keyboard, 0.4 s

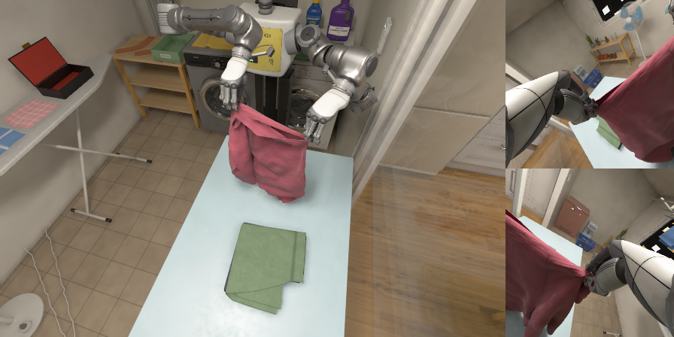R -79 534 683, -8 98 -16, -45 -18 -87, 0, tips 19 49 131, 25 64 135, 7 63 135, -11 57 131. L 156 534 522, -15 98 -16, 69 22 69, 0, tips 18 -47 134, 27 -57 137, 7 -51 133, -11 -51 131. Base. Camera 986, -3 80 61, 100 4 0

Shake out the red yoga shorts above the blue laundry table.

R> a1 r48 w7 k2 e1 j1 L> a1 r48 s1 k1 q2 j1
